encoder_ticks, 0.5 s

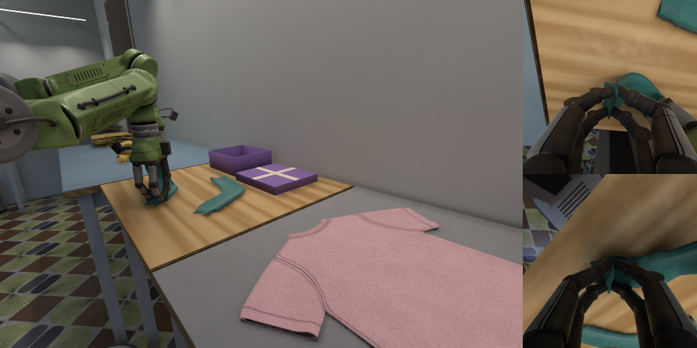R joints -43 -19 41 82 132 132 120, 334 41 18, 0 0 -100, 58 81 0, 0, tips 18 -3 147, 18 11 147, -18 6 148, -18 -9 147. L joints -7 -48 73 82 129 136 -123, 362 163 82, 0 0 -100, 19 -98 0, 0, tips 19 15 145, 18 0 145, -18 -8 148, -18 7 148. Torso joints 721. Base. Camera 242 -616 241, 51 81 -28, 84 -54 -4
1558,1831,2519,2986,3547,3553,3417,0,18,-3,147,18,11,147,-18,6,148,-18,-9,147,1968,1506,2882,2976,3512,3599,647,0,19,15,145,18,0,145,-18,-8,148,-18,7,148,721,0,0,2048

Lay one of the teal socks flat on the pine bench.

1560,1811,2556,2996,3513,3602,3387,0,18,32,121,18,-36,110,-18,-42,106,-18,39,108,1967,1505,2882,2976,3512,3599,647,0,18,-17,126,18,41,108,-18,42,106,-18,-41,106,721,0,0,2048
